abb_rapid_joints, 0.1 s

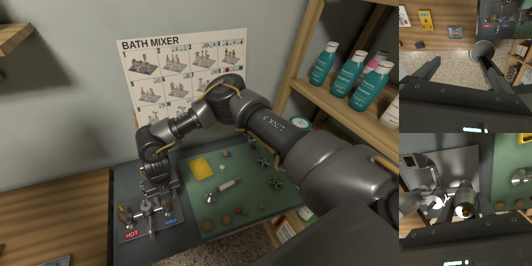R joints 85 8 -114 93 -65 -6 -2, 478 -79 116, 0 0 -100, -6 -100 0, 52. L joints 152 37 -122 123 -72 45 146, 400 271 531, 0 0 -100, -39 -92 0, 110. Torso joints 926. Base. Head -27 43. Camera 124 -38 763, 65 -33 -69, -46 -89 0
T_ROB_R: MoveAbsJ [84.8,8.4,-114.2,93.1,-65.5,-6.5,-2.3], vmax, fine, tool0;
T_ROB_R: g_MoveTo 51.7;
T_ROB_L: MoveAbsJ [152.3,36.5,-122.2,122.7,-72.0,45.0,146.2], vmax, fine, tool0;
T_ROB_L: g_MoveTo 110.0;
Set_torso [926.3];
Set_base [0.0,0.0,0.0];
Set_head [-27.3,43.4];

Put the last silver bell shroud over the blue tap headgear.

T_ROB_R: MoveAbsJ [84.3,8.2,-114.4,92.5,-65.1,-6.8,-2.7], vmax, fine, tool0;
T_ROB_R: g_MoveTo 42.1;
Set_base [0.2,0.0,0.0];
Set_head [-27.1,43.4];
